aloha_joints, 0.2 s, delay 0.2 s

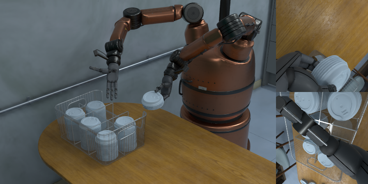R joints 41 78 63 80 111 -22 -28, 683 -72 864, 64 76 8, 9 3 -100, 81, tips 103 1 26, 22 121 81, 4 129 86, -14 121 82. L joints 20 64 35 118 34 -71 118, 564 105 820, 99 11 0, 1 -9 100, 24, tips 13 -20 105, 18 -58 105, 3 -56 105, -10 -54 102. Torso joints 39. Camera 1686 1253 1615, -59 -67 -44, -74 67 -2
[0.343, 1.113, 0.619, 2.058, 0.598, -1.245, 2.063, 0.30, 0.013, -0.020, 0.105, 0.018, -0.058, 0.105, 0.003, -0.056, 0.105, -0.010, -0.054, 0.102, 0.709, 1.361, 1.105, 1.405, 1.942, -0.389, -0.483, 1.00, 0.103, 0.001, 0.026, 0.022, 0.121, 0.081, 0.004, 0.129, 0.086, -0.014, 0.121, 0.082, 0.039]

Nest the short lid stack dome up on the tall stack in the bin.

[0.222, 1.227, 0.621, 1.739, 0.686, -1.137, 1.926, 0.12, 0.012, -0.027, 0.103, 0.018, -0.055, 0.105, 0.003, -0.054, 0.104, -0.010, -0.053, 0.102, 0.709, 1.361, 1.106, 1.405, 1.942, -0.390, -0.483, 1.00, 0.103, 0.001, 0.026, 0.022, 0.120, 0.082, 0.004, 0.129, 0.086, -0.014, 0.121, 0.082, 0.039]
